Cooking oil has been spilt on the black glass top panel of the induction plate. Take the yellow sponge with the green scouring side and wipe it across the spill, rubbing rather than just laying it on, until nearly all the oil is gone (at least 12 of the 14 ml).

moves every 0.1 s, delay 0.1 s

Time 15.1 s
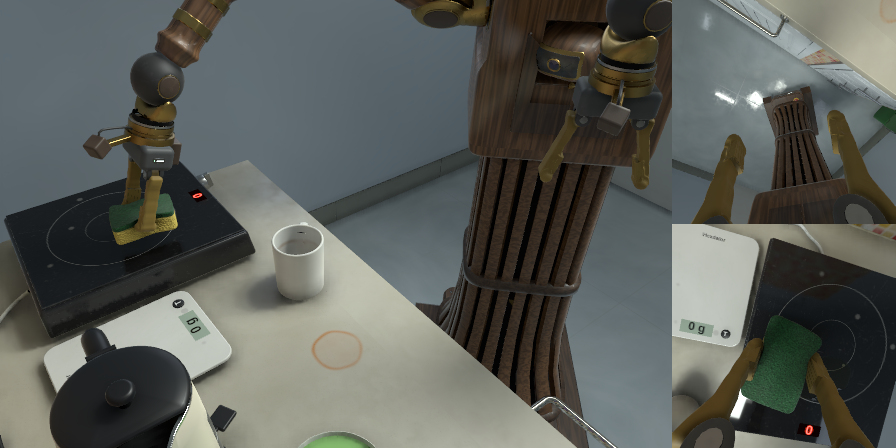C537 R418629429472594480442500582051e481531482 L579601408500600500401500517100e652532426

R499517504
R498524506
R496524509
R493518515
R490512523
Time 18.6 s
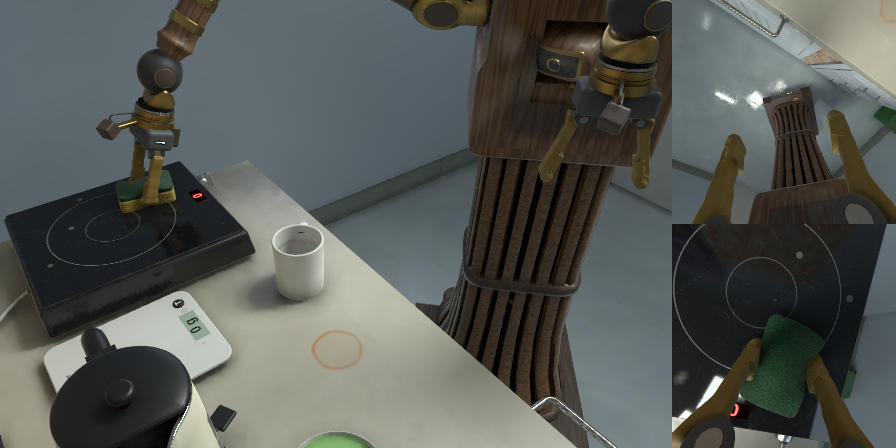C537 R410639460472594480442500582052e472534504 L579601409500600500401500517100e652532426

R543500452
R542501453
R536501462
R529501473
R519501485
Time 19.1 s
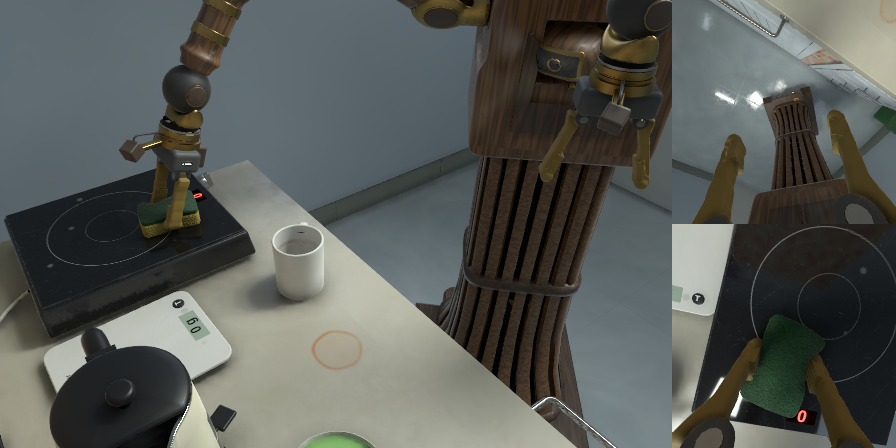C537 R424639443471594480442499582052e480529488 L579601408500600500401500517100e652532426

hold
hold
hold
R502500500
hold
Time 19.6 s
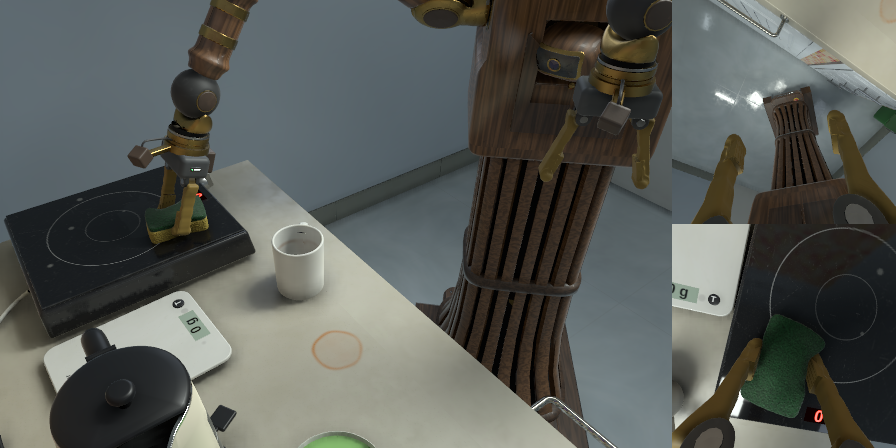C537 R428639440472594480442500582052e482528484 L579601408500600500401500517100e652532426

R504497498
R508491495
R517482488
R526473481
R535467473e531484473
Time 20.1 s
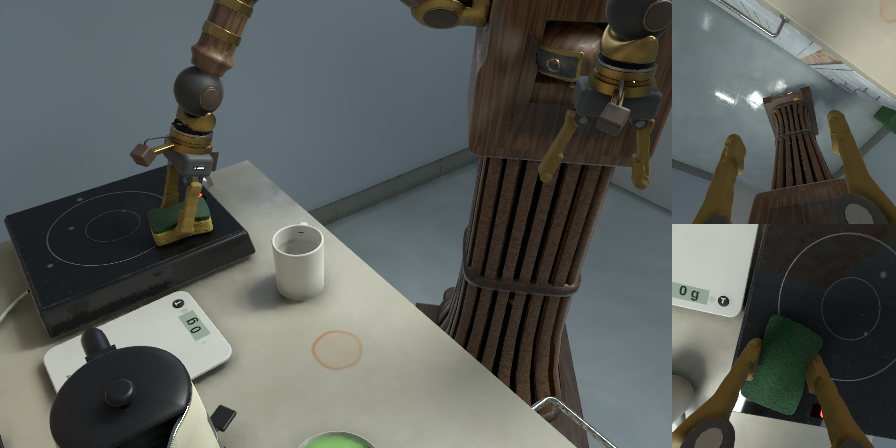C537 R431636437472594480442500582052e484527483 L579601408500600500401500517100e652532426

R542466468500499500500
R547469463500498500500
R551474461
R553479459500498500500
R555485458500498499500
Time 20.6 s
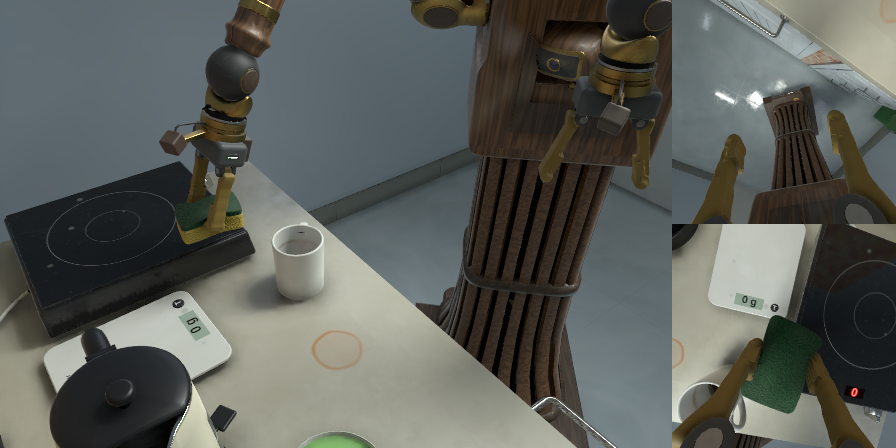C537 R448625423472594480441500581051e498517475 L579601408500600500401500517100e652532426

R555490457500497499500
R556495457500497499500
R556497456500497500500
R556498456
R556499456500498500500
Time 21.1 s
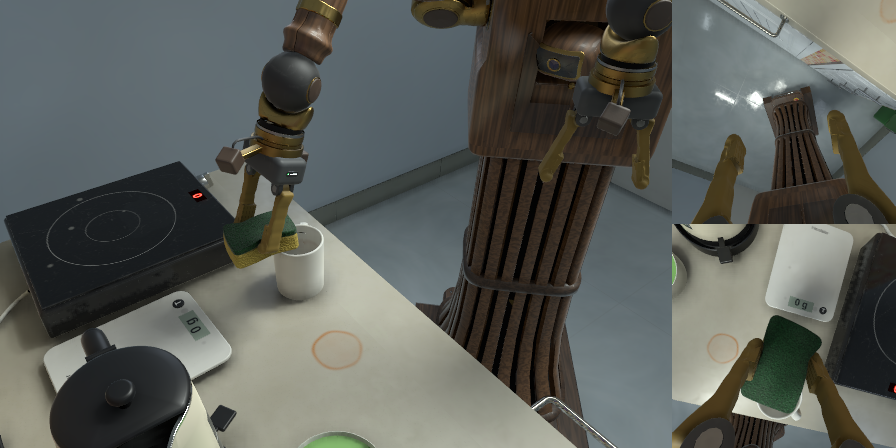C537 R470621404473594479438500579051e516515464 L579601408500600500401500517100e652532426

R556499456499497500500
R556499457
R556499457499497500500
R556500457
R556500457500497499500
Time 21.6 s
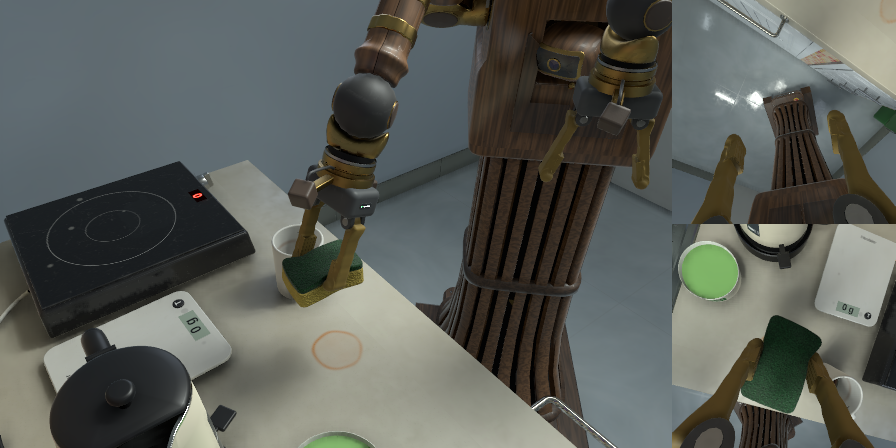C537 R492621386473594478436500577051e533519455 L579601408500600500401500517100e652532426

R556504457
R555509458500497500500
R553518460
R551527463499497500500
R546537467
